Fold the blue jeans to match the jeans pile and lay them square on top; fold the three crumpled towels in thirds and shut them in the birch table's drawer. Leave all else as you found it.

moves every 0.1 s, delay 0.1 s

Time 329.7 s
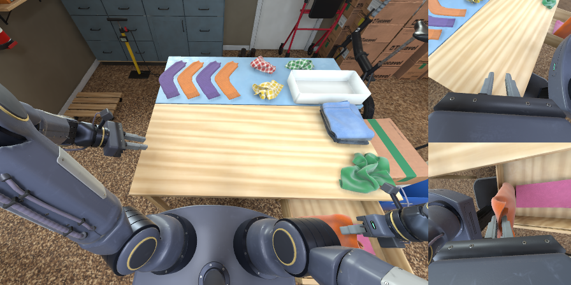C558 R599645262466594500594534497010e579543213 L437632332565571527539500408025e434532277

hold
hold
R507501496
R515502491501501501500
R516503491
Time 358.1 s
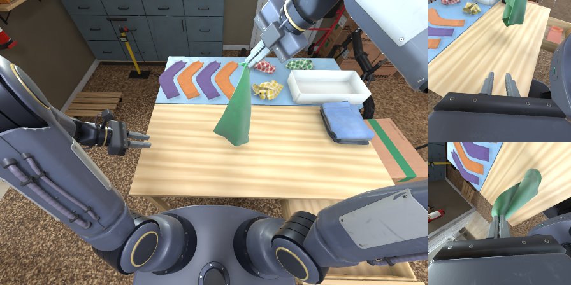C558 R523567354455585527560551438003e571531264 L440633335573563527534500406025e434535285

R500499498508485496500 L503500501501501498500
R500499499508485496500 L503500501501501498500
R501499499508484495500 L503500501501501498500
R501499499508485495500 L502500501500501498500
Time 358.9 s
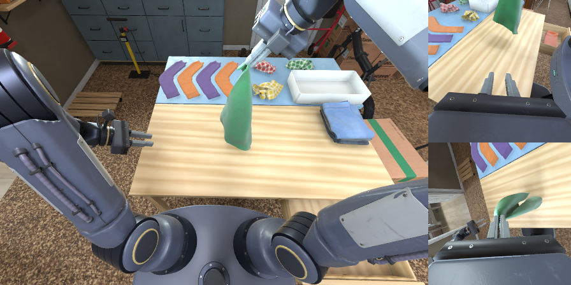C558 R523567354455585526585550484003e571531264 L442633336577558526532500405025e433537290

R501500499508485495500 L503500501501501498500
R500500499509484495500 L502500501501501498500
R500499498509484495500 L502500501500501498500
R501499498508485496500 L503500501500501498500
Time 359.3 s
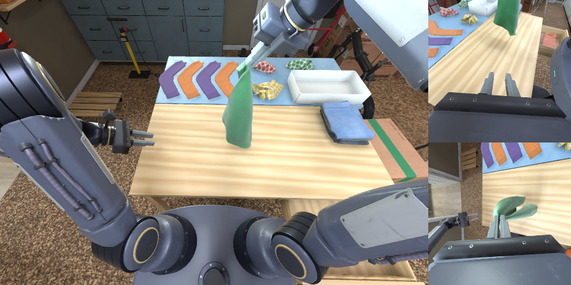C558 R523567354455585527589543515003e572531264 L443633338579555525530501405025e433539292

R501499499508485496500 L503500501501501498500
R500499499508485495500 L502500501501501498500
R500499499508484495500 L502499501501501498500
R500499499508485495500 L502499501501501498500
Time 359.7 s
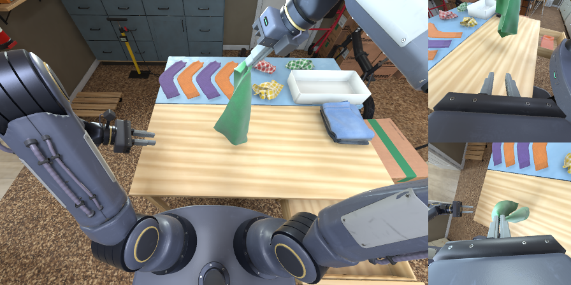C558 R523567354455585527585533540003e572532264 L444634338581553524529500404025e433540295

R501499498508485495500 L503500501501501498500
R501499498508486496500 L502500501500501498500
R500500499508486496500 L502500500500501498500e502504507
R500500499508486495500 L503500500501501498500e502504507
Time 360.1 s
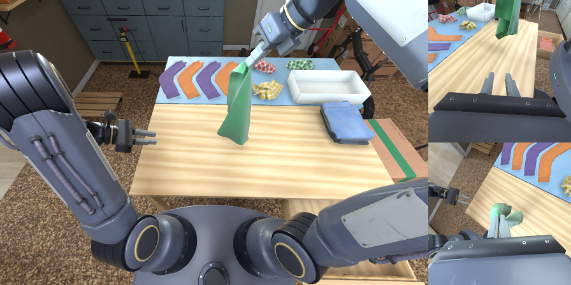C558 R523567354455585526577522560003e573532264 L445634339583550524527500404025e432541297

R500499499508486495500 L503500501501501498500
R500498498507486496500 L502499501
R501499498507486496500 L502499501501501499500
R501500499507487496500 L502500501501501498500
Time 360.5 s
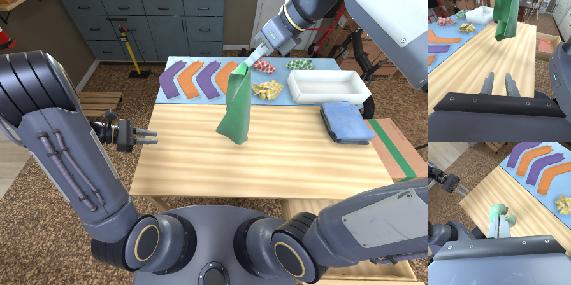C558 R523567354455585527561508579003e573532265 L446634340585548523526500403025e433543299

R500499499507488496500 L502500501500501498500
R500499499507488497500 L502500501500501498500
R500499499507488497500 L502500500
R500499498506488496500 L502500500501501499500
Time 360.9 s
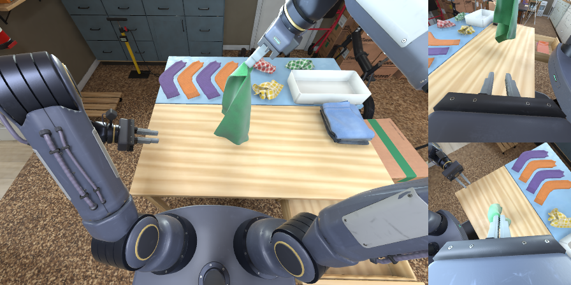C558 R523567354455585527545496589003e573532264 L447634341587545521524500403025e432544301

R501500498506489496500 L502499500501501498500
R501500499506489496500 L502499501
R501499499505490497500 L501500501500500499500
R500499499503494498500
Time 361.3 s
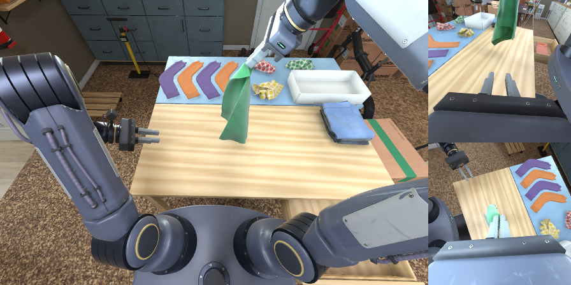C558 R523567354455585527528485595003e573532265 L448634341588543521523500403025e432545302

hold
hold
hold
hold
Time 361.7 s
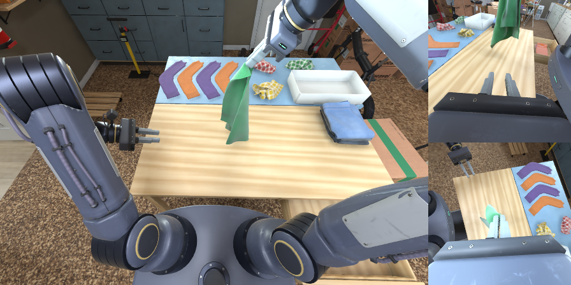C558 R523567354455585527522482596003e573532265 L448634342588542521523500403025e432545303

hold
hold
hold
hold
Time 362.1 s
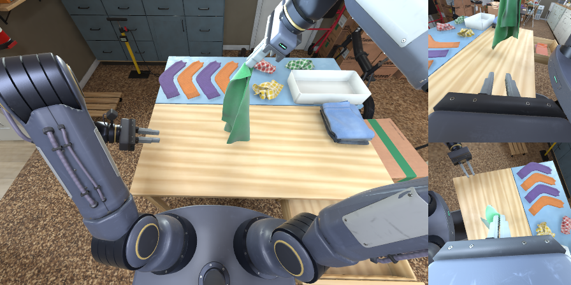C558 R523567354455585527523482596003e573532265 L448634342588542521523500403025e432545303

hold
hold
hold
hold
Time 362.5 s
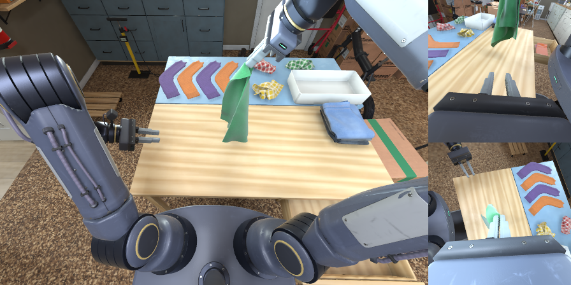C558 R523567354455585527523482596003e573532265 L448634342588542521523500403025e432545303

hold
hold
hold
hold
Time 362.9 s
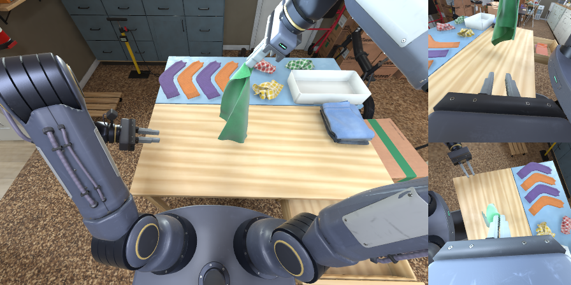C558 R523567354455585527523482596003e573532265 L448634342588542521523500403025e432545303

hold
hold
hold
hold
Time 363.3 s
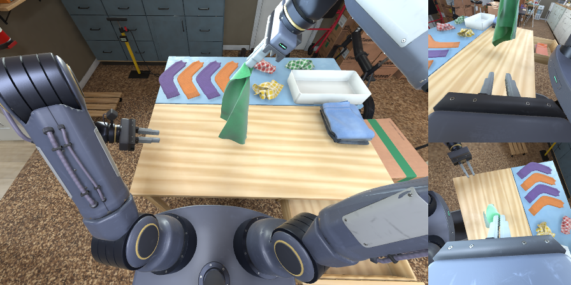C558 R523567354455585527523482596003e573532265 L448634342588542521523500403025e432545303

hold
hold
hold
hold
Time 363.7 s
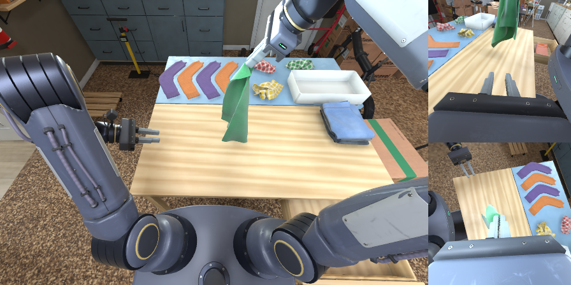C558 R523567354455585527523482596003e573532265 L448634342588542521523500403025e432545303

hold
hold
hold
hold
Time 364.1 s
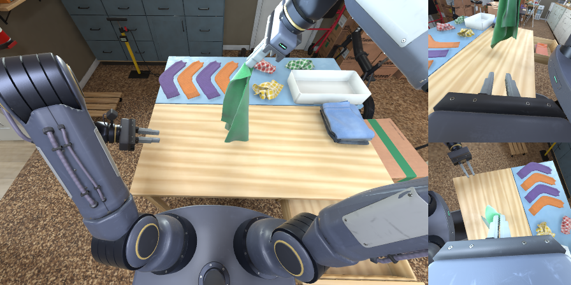C558 R523567354455585527523482596003e573532265 L448634342588542521523500403025e432545303

hold
hold
hold
hold
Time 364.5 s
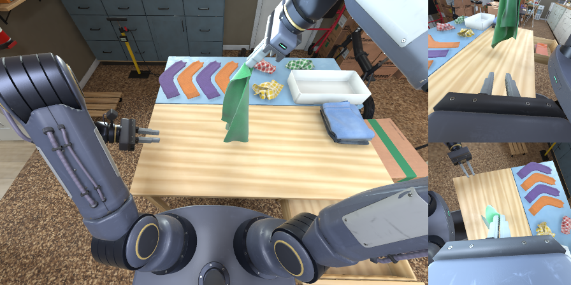C558 R523567354455585527523482596003e573532265 L448634342588542521523500403025e432545303

hold
hold
hold
hold
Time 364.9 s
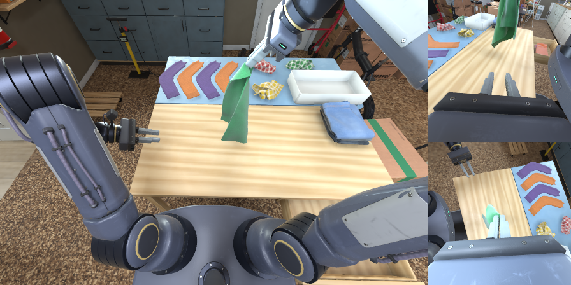C558 R523567354455585527523482596003e573532265 L448634342588542521523500403025e432545303

hold
hold
hold
hold
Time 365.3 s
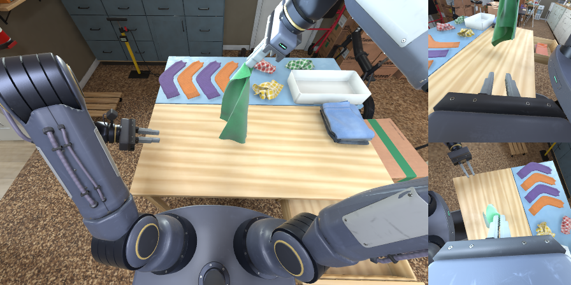C558 R523567354455585527523482596003e573532265 L448634342588542521523500403025e432545303

hold
hold
hold
hold
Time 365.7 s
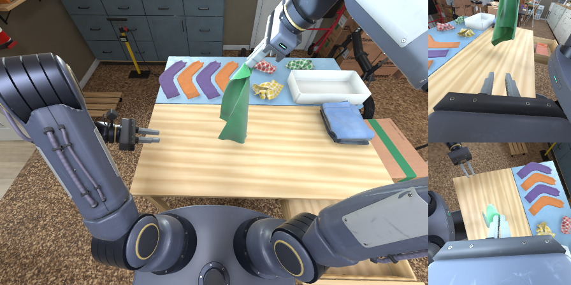C558 R523567354455585527523482596003e573532265 L448634342588542521523500403025e432545303

hold
hold
hold
hold
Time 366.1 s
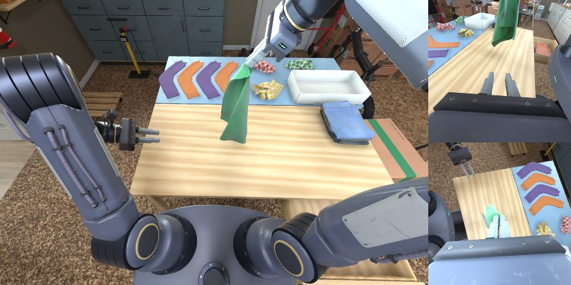C558 R523567354455585527523482596003e573532265 L448634342588542521523500403025e432545303

hold
hold
hold
hold
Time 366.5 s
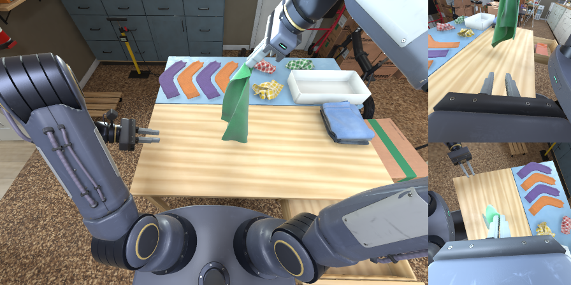C558 R523567354455585527523482596003e573532265 L448634342588542521523500403025e432545303

hold
hold
hold
hold
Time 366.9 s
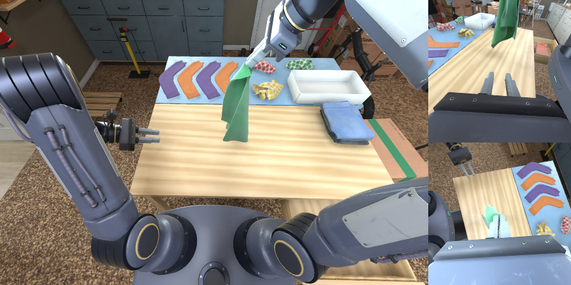C558 R523567354455585527523482596003e573532265 L448634342588542521523500403025e432545303

hold
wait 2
R501500499501497500500 L506500500500501500500
R501501499501494500500 L511500501500502500500
R500503499500492501500 L514500502500503500500
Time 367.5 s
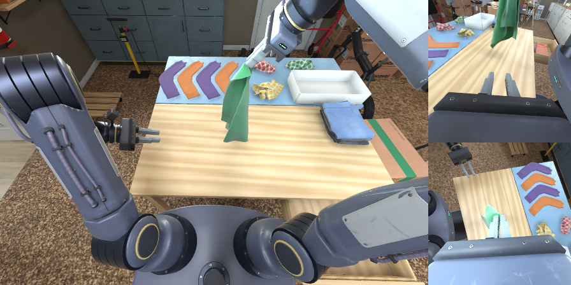C558 R523567354455585526521482596003e573532265 L449634342588542520522500403025e432545303

R500504499500492501500 L514500502501503500500
R500504499500492500500 L515500503501503500500
R500505498500491500500 L516500503500503500500e509501504
R501506498500491500500 L517501503500503500500e510501505
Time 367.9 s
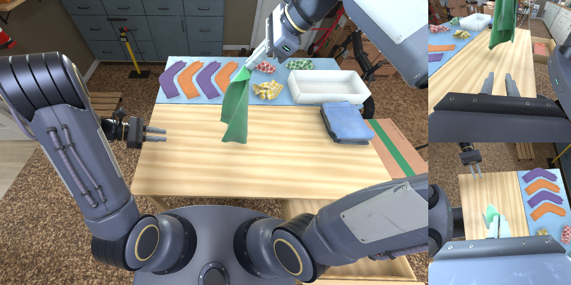C558 R523569354451585521509482598003e573532267 L455635343589542516518501402025e434545303

R501506498500491500500 L519501503500503500500e509501504
R500507499500491500500 L519500503500503500500e509501503
R500507499500491500500 L519500503500503500500
R500507499500491500500 L520501503500503500500
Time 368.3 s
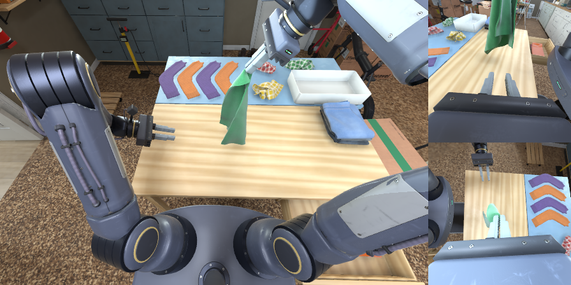C558 R523572354449585514496482598003e573533271 L463635345590542512513500401025e439545305

R500508499500492500500 L521501503500503500500
R500510499500492500500 L520500504500503500500
R500510498501492500500 L521500504500503500500
R500510498500493500500 L520501503500502500500
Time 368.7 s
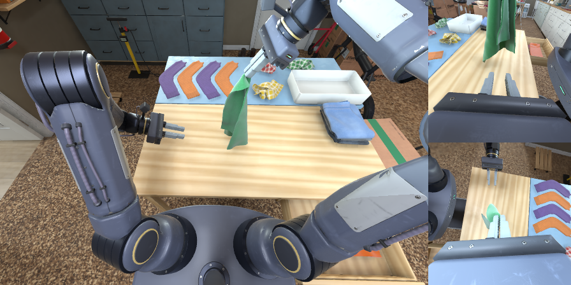C558 R523576354448585507483482597003e572534274 L472636347590542507508500400025e442546306

R500510498500494500500 L520501502501502500500e512502504
R500510499500494500500 L518501503501502500500
R501509499500495500500 L516500502500502500500
R500505499500497500500 L510500501
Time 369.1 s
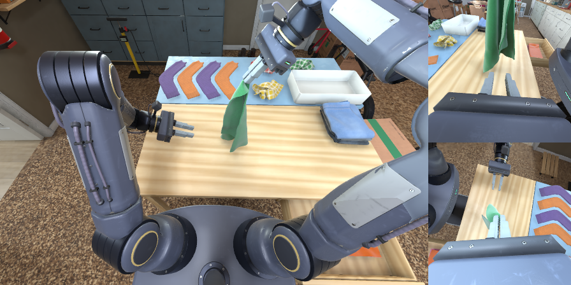C558 R523581354447585502473482595003e572534276 L481637349591542504505501400025e447546307

L503499500500501500500
L500499499
hold
hold
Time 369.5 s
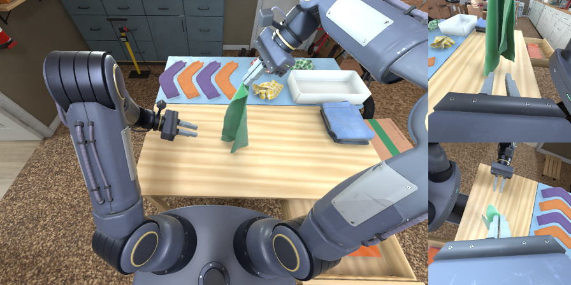C558 R523582354447585500471482594003e572535277 L483637349591542503503500400025e448547308

hold
hold
hold
hold
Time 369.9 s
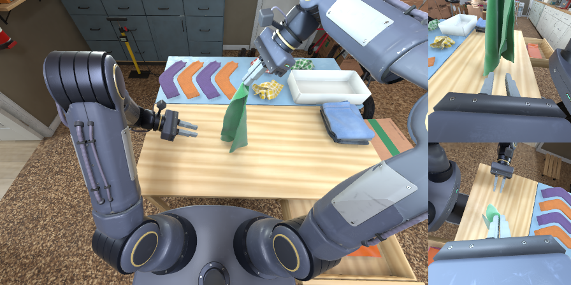C558 R523582354447585500471482594003e572535277 L483637349591542503503500400025e448547308

hold
hold
hold
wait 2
L508499502500502500500
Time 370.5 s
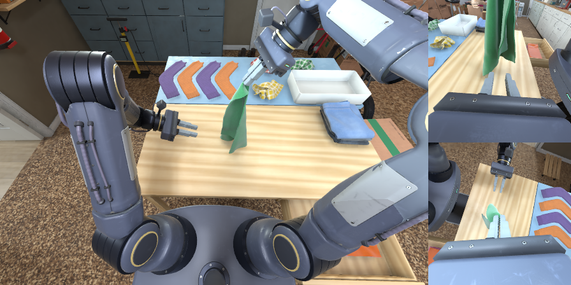C558 R523582354447585500471482594003e572535277 L483637349591542503503500400025e448547308

L516500505500504499500
L521501506500506499500
L522500505500506499500
L523500504500506499500e515507508
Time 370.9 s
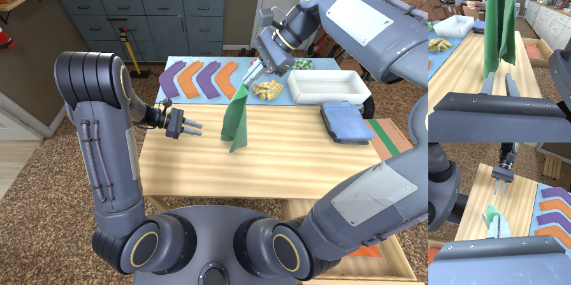C558 R523582354447585500471482594003e572535277 L489637351591541498497500400025e450549310

L523501502500506499500
L524503500500506499500
L523504498500505499500
L521505497500504499500
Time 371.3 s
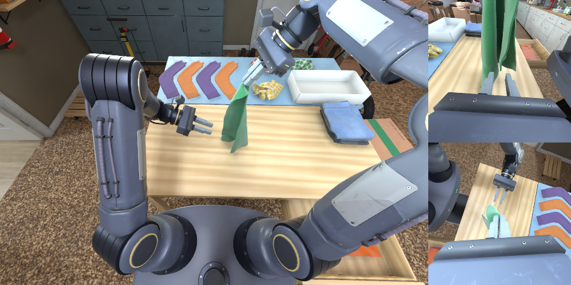C558 R523582354447585500471482594003e572535277 L499638353591540489488500401025e456552313

L518505497500503499500
L510503498
L502500499501501500500
hold
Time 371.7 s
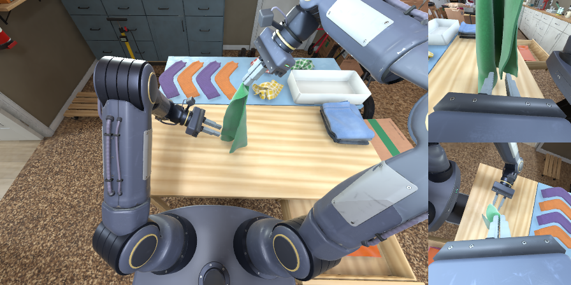C558 R523582354447585500471482594003e572535277 L507640352591539485483500401025e459554315

L500499499500500500500
L500499499
hold
L503501498
L506502497
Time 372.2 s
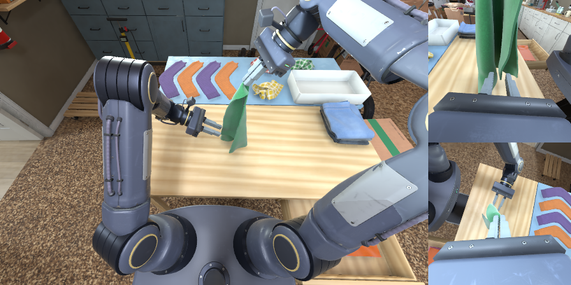C558 R523582354447585500471482594003e572535277 L507640352591539484483500401025e459554315

L508502497e507502501
L508502498e508503501
L508502498
L508502497
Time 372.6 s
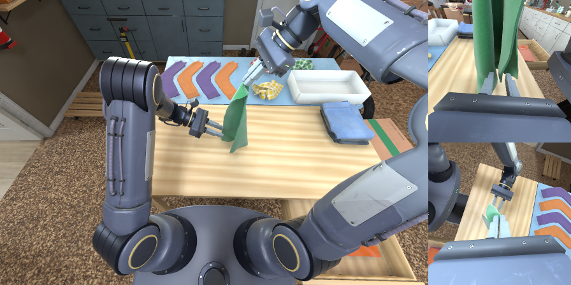C558 R523582354447585500471482594003e572535277 L510641351591539484483500402025e462554315

hold
hold
hold
hold
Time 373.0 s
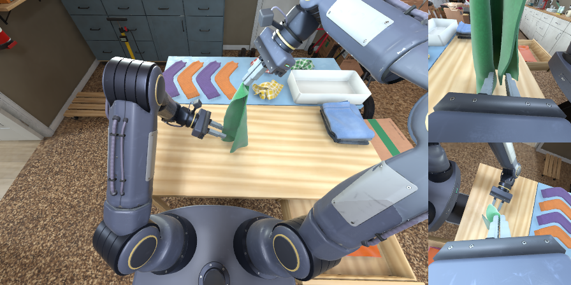C558 R523582354447585500471482594003e572535277 L512642351591539484483500401025e463555315

L500499499500500500492
hold
hold
hold
hold
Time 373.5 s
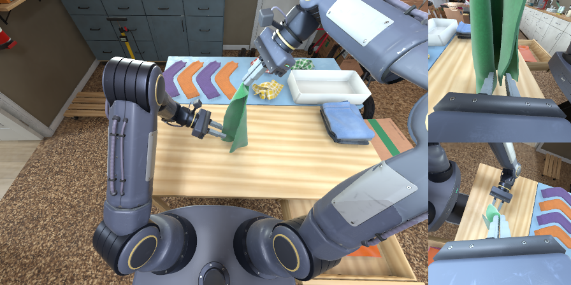C558 R523582354447585500471482594003e572535277 L512642351591539484483500401025e463554315

hold
L499499499500500500492
hold
hold
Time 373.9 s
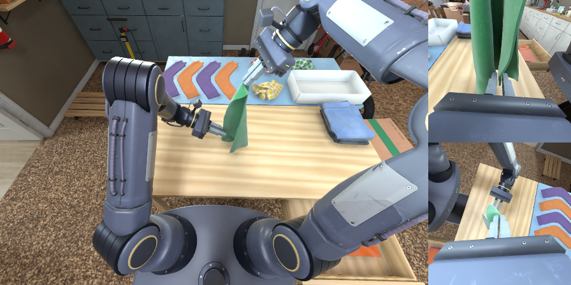C558 R523582354447585500471482594003e572535277 L512642351591539484483500401008e463554315

L500500499500500500495
hold
hold
hold
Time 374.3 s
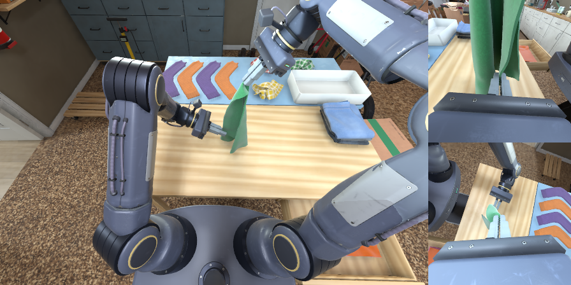C558 R523582354447585500471482594003e572535277 L512642351591539484483500401003e463555315

hold
hold
hold
hold
hold
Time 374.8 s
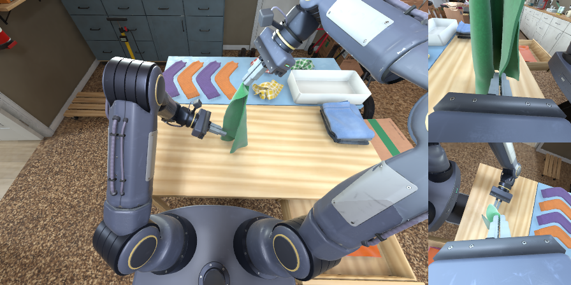C558 R523582354447585500471482594003e572535277 L512642351591539484483500401003e463555315

hold
hold
hold
R503499502501501499500 L493494503501499503500
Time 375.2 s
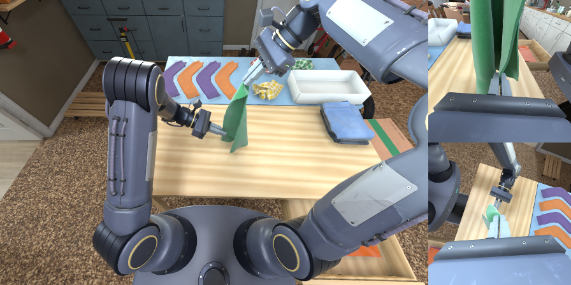C558 R523582354447585500471482594003e572535277 L512642351591539484483500401003e463555315

R506498505501502499500e496499501 L486489507502498506500
R507497506501503499500 L483486508503497508500
R507498507501504498500 L483486509504497509500
R508499508501505498500 L482484509504497510500
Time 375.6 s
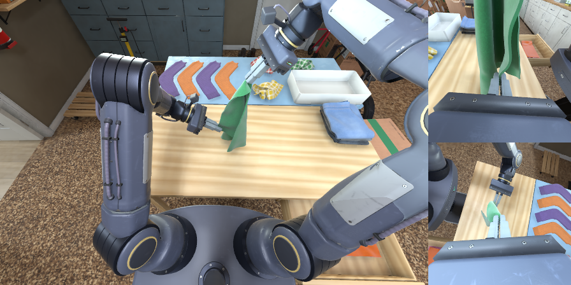C558 R526582356448586503474481595003e571535277 L507638354587548489486502401003e461550311

R508499508501505498500 L482483510503497510500
R508499508501504498500 L482482510503497510500e502489484
R507499509502504498500 L482482511504497510500
R507500509502505498500 L482481511504497511500
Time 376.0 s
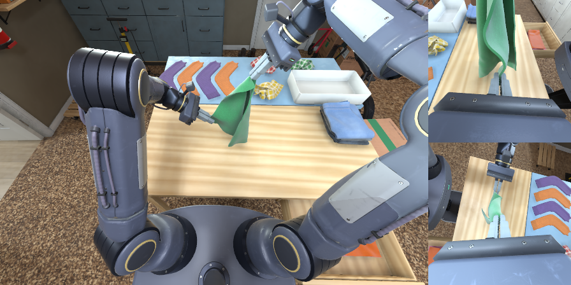C558 R529582361451587508480481596003e571535278 L499630359579561495490505401003e461544303

R506500508501505498500 L482480511504497511500
R505501509501505498500 L482478511504497511500
R505502510502505498500 L482478512504497511500
R505502510502506498500 L483476512504496512500e507494487
